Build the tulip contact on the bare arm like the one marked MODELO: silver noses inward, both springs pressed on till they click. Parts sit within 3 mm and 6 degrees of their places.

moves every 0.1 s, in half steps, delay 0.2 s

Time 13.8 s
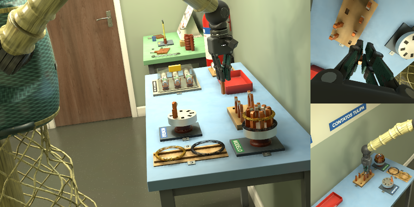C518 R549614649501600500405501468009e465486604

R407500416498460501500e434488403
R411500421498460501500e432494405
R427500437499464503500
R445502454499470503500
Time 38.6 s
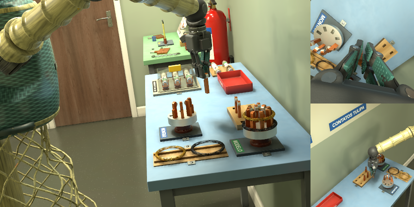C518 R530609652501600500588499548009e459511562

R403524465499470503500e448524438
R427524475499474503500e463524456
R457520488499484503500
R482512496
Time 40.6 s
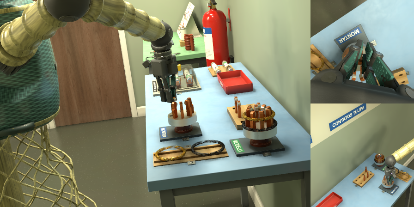C518 R499625640500600500568500573009e445520543

hold
hold
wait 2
R500500500500498500510
R500500500500498500506
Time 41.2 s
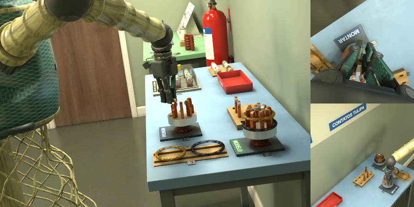C518 R499625640500600500569500573009e445520543

R498500501500500500500
hold
R501490502e499504496
R501476502
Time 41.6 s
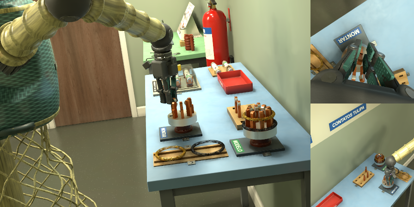C518 R499625640500600500568500573015e445520543

R501462502
R503448501500502500500
R519452506500510500513
R543474512500520500500e519486523
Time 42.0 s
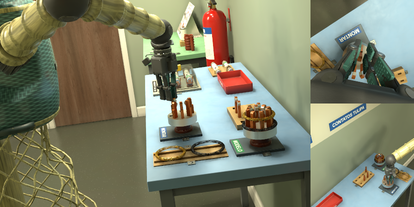C518 R500621640500600500568500573015e444519542

R573498521500528500500e541488543
R599514527500536500500e557488560
R613522532500540500500e568494573
R620528534500542500500e576504583
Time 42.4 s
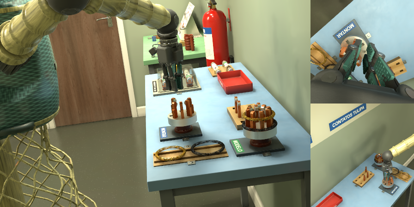C518 R509615642500600500577500563015e447516547

R625534534499542498500e574512584
R627536534499542498500e573518587
R620536532499540498500e565524583
R608532530499540498500e556528575
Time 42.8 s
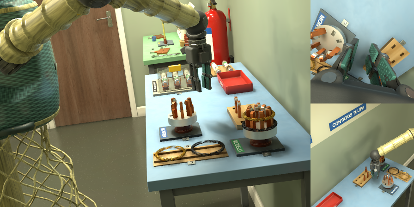C518 R534620649499600500593501537028e463516564

R582526522501534497500
R554516515501522496500
R528508507499512496500
R510502505499506498500
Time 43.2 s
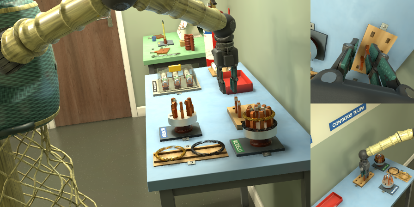C518 R557628655498600500600502509028e475522580

hold
hold
hold
R499510498
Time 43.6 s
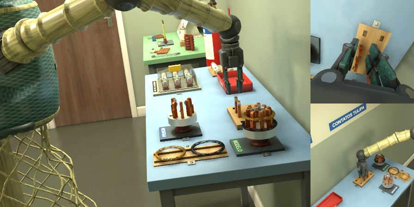C518 R561629657500600500600500503028e477522584

R499522498
R499530498
R500528500
R498522501
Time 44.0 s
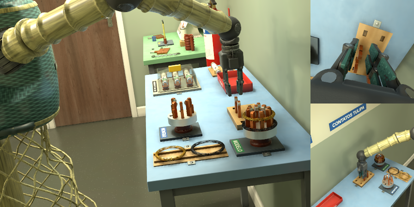C518 R561631656500600500600500503028e478523584

R498512501500500500472
R498506501
hold
hold
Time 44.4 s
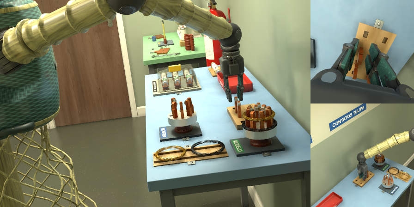C518 R561636656500600500600500503022e479525585

R501500502
R501492502
R500480500e495496491
R498460501e490488489
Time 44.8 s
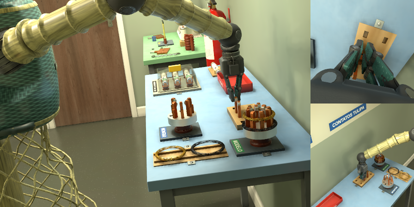C518 R561636656500600500600500503009e479525585

R496446499
R485436499
R467434497
R437434489e458458453
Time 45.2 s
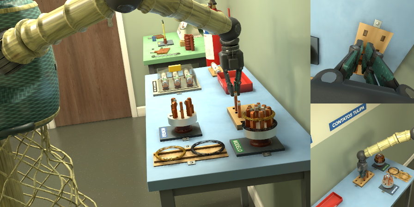C518 R560629656500600500600500503009e477523583

R408440480e442456433
R382454472e435464423
R368472470e430470421
R367490473e430480423
